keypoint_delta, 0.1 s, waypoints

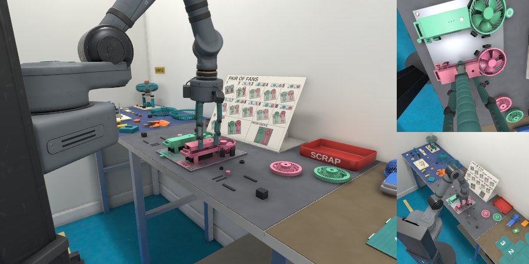R 14 249 793, -5 100 5, 42 -3 91, 55. Base. Camera 319, -1 26 96, 100 3 0

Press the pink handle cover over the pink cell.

R498501499505501510495501489 B500500500
